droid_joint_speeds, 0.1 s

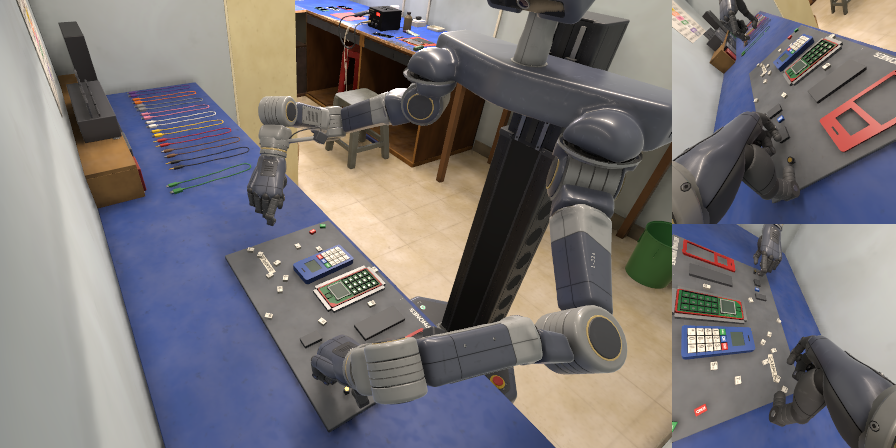R joints 57 66 -65 96 78 -80 -19, 504 -202 106, 0 0 -100, 64 77 0, 28, tips 16 17 107, 16 77 108, 6 44 74, -10 40 66, -22 39 60. L joints 36 68 -64 55 93 -89 -76, 566 193 31, -1 0 -100, 0 100 0, 26, tips 17 -18 107, 16 -75 108, 6 -44 74, -10 -41 66, -22 -39 59. Torso joints 471. Base. Camera 805 496 673, -44 -66 -61, -85 53 4

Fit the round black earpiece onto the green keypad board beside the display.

[0.00, 0.00, 0.00, 0.00, 0.00, 0.00, 0.00, 0.71, 0.000, 0.000, 0.000, 0.000, 0.000, 0.000, 0.000, 0.000, 0.000, 0.000, 0.000, 0.000, 0.000, 0.000, 0.000, 0.01, -0.04, 0.00, -0.03, -0.02, 0.02, -0.07, 0.72, 0.000, 0.000, 0.000, 0.000, 0.000, 0.000, 0.000, 0.000, 0.000, 0.000, 0.000, 0.000, 0.000, 0.000, 0.000, 0.000, 0.000, 0.000, 0.00]
